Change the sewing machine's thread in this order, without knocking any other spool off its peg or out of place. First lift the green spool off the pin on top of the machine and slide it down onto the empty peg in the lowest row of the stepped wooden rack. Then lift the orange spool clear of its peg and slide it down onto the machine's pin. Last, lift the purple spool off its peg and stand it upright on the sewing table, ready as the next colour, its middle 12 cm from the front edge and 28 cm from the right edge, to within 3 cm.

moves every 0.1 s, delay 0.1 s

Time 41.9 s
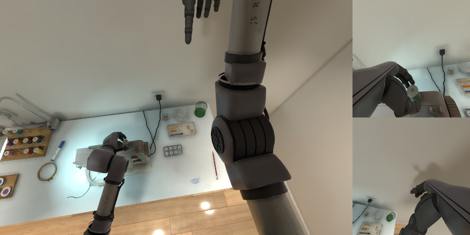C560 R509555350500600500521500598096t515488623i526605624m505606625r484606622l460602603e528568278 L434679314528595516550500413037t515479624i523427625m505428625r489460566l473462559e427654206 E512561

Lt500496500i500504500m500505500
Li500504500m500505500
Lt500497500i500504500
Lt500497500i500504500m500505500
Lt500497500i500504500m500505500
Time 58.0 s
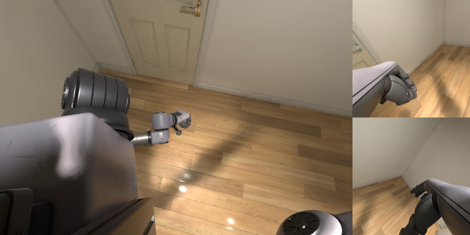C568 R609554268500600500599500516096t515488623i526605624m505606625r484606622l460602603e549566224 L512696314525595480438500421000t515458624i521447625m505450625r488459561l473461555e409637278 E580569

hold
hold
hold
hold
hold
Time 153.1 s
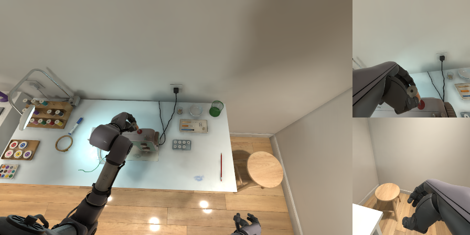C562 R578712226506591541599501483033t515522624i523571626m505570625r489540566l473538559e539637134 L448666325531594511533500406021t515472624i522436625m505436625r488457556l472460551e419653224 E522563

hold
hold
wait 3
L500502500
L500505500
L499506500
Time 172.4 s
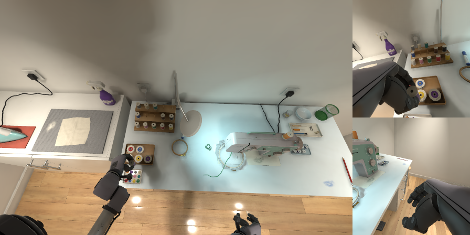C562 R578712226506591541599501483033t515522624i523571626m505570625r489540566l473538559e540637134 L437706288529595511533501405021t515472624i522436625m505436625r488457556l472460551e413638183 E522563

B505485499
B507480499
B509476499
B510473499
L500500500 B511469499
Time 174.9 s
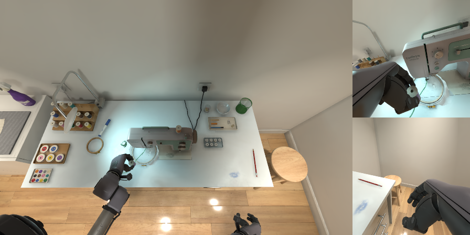C562 R578712225506591541599501483033t515522624i523571626m505570625r489540566l473538559e544637134 L437706288529595511533501405021t515472624i522436625m505436625r488457556l472460551e417638183 E522563

B525430497
B525431497
B524432497
B523435497
B523435497
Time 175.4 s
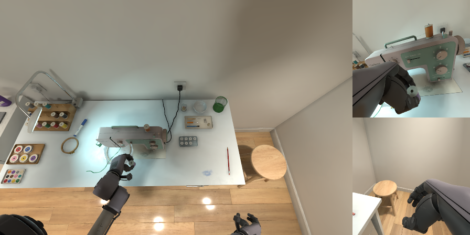C562 R578712226506591541599501483033t515522624i523571626m505570625r489540566l473538559e540637134 L437706288529595511533501405021t515472624i522436625m505436625r488457556l472460551e413638183 E522563

B522439498
B521441498
B520442497
B519446497
B518449498
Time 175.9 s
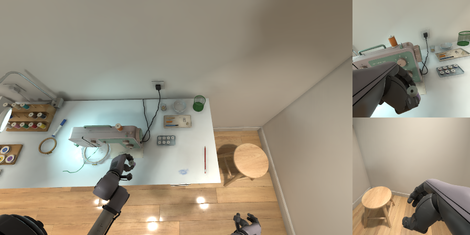C562 R578712226506591541599501483033t515522624i523571626m505570625r489540566l473538559e542637134 L438706288529595511533501405021t515472624i522436625m505436625r488457556l472460551e416638183 E522563

B518452498
B516455498
B515458498
B514462498
B512466499
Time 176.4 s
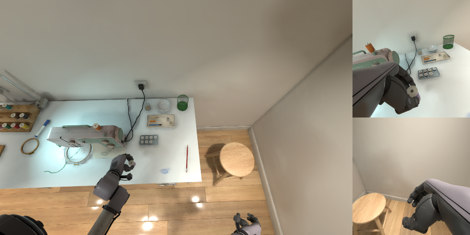C563 R578712225506591541599501483033t515522624i523571626m505570625r489540566l473538559e542637134 L437706288529595511533501405021t515472624i522436625m505436625r488457556l472460551e415638183 E522563

B510470499
B509474499
B508478499
B507482499
B505487499
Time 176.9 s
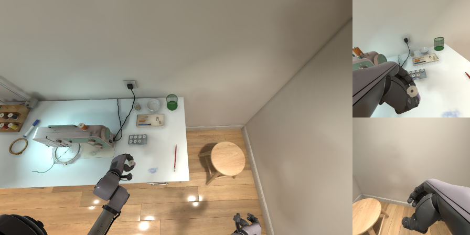C562 R578712226506591541599501484033t515522624i523571626m505570625r489540566l473538559e540637134 L438706288529595511533501405021t515472624i522436625m505436625r488457556l472460551e414638183 E522563

B503491500
B502495500
hold
Lt500487497
hold
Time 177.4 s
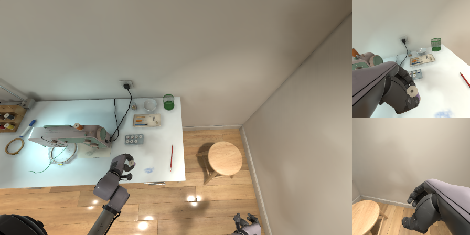C562 R578712226506591541599501484033t515522624i523571626m505570625r489540566l473538559e540637134 L438706288529595511533501405021t515472624i522436625m505436625r488457556l472460551e413638183 E522563

hold
hold
L502511507500502500500
L503522514500504499500
L504531517500507498500
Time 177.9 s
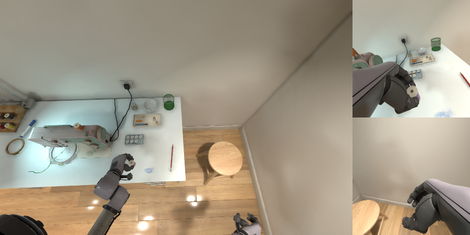C563 R578712225506591541599501483033t515522624i523571626m505570625r489540566l473538559e540637134 L438710290529595510531501405021t515472624i522436625m505436625r488457556l472460551e413641187 E522563

L503537515500509498500
L502538511500507499500
L501535507500504500500
L501528503500502500500
L501521501
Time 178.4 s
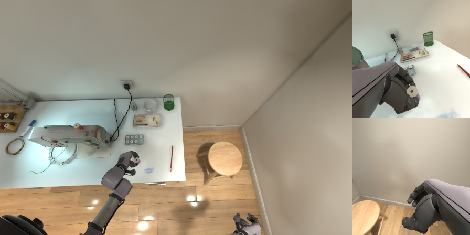C562 R578712226506591541599501483033t515522624i523571626m505570625r489540566l473538559e540637134 L440729296532594506519500402021t515472624i522436625m505436625r488457556l472460551e414646199 E522563

L500511500
hold
hold
hold
L500500500
L500503500
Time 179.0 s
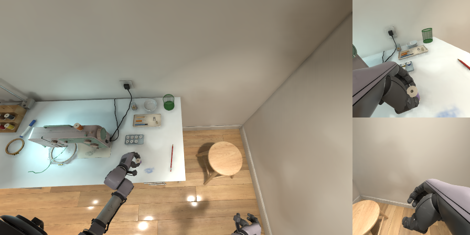C562 R578712226506591541599501483033t515522624i523571626m505570625r489540566l473538559e540637134 L440733296532594506519500402021t515472624i522436625m505436625r488457556l472460551e415647200 E522563

L500505500
L500505500
L500505500
L500506500t502487496
L500500500
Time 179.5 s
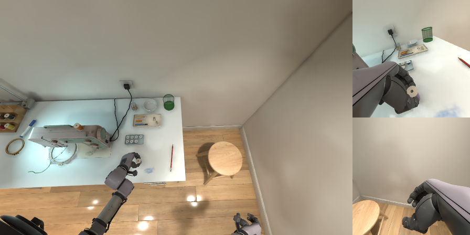C562 R578712226506591541599501483033t515522624i523571626m505570625r489540566l473538559e540637134 L440735296533594506519500402021t515472624i522436625m505436625r488457556l472460551e415648201 E522563

hold
hold
hold
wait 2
Lt501488497i500504499m500506498
L499500500t500495499i500502500m500503500
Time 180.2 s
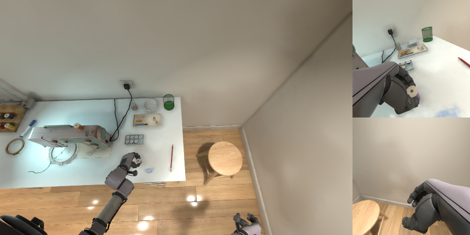C562 R578712226506591541599501483033t515522624i523571626m505570625r489540566l473538559e540637134 L440735296532594506519500402021t515472624i522436625m505436625r488457556l472460551e415648201 E522563

Lt500501500i500500499m500499500
Li500499500
hold
Lt500501500i500499500m500499500
Lt500502500i500498500m500498500
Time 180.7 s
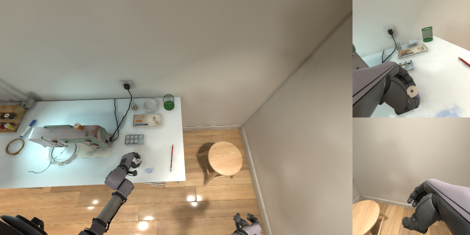C562 R578712226506591541599501483033t515522624i523571626m505570625r489540566l473538559e540637134 L439735296532594506519500402024t515474624i522434625m505434625r488457556l472460551e415648201 E522563

Lt500504500i500497500m500496500
Lt500503500i500497500
Li500497500m500497500r500502505l500501504
Lr500503506
Lr500502507l500501504
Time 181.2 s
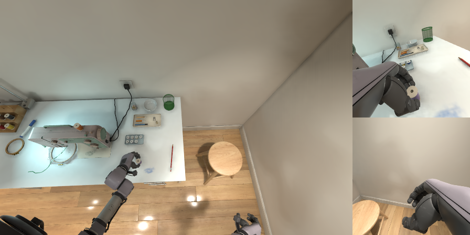C562 R578712226506591541599501483033t515522624i523571626m505570625r489540566l473538559e540637134 L439735296532594506519500402032t515477624i523430625m505430625r488459560l473461554e415648201 E522563

Lr500501505l500501504
Li500499500r500500504l500501504
hold
L500496500l500501502
L500490500r500500501
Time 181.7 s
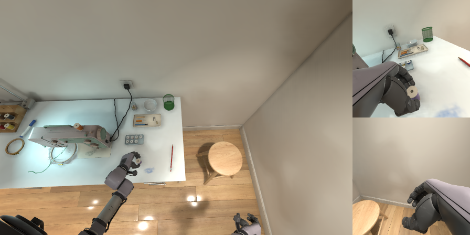C562 R578712226506591541599501483033t515522624i523571626m505570625r489540566l473538559e540637134 L439734296533594506519500402033t515477624i523429625m505430625r489460565l473462559e415647201 E522563

L500482500
L500477500
L498478498
L495483495
L491481492
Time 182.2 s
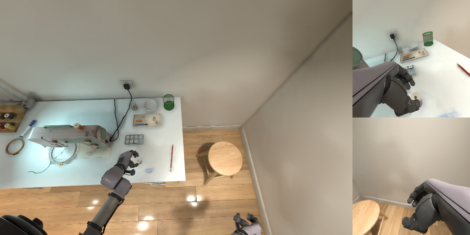C562 R578712226506591541599501484033t515522624i523571626m505570625r489540566l473538559e540637134 L438724295532594506519500402033t515477624i523429625m505430625r489460566l473463559e411645196 E522563

L488476489
L485471488
L483468486
L485470487
L489477490
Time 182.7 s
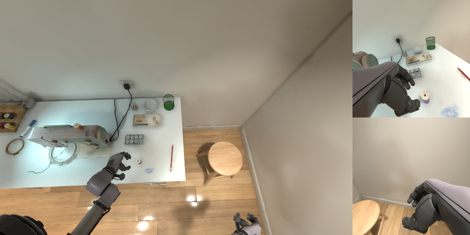C562 R578712226506591541599501484033t515522624i523571626m505570625r489540566l473538559e540637134 L431709288532594506519500402033t515477624i523429625m505430625r489460566l473463559e397635188 E522563

L494486494
L498495498
L500499500
hold
hold
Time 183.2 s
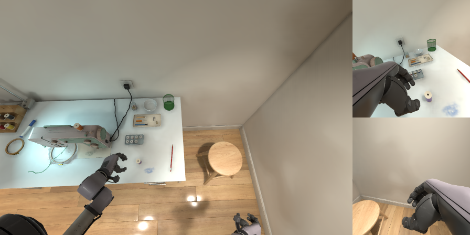C562 R578712226506591541599501483033t515522624i523571626m505570625r489540566l473538559e540637134 L429705287532594506519500402033t515477624i523429625m505430625r489460566l473463559e393632187 E522563

hold
hold
hold
hold
hold
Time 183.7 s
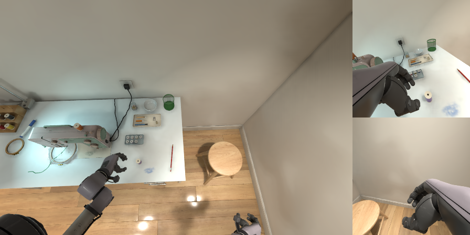C562 R578712226506591541599501483033t515522624i523571626m505570625r489540566l473538559e540637134 L429705287532594506519500402033t515477624i523429625m505430625r489460566l473463559e393632187 E522563

done
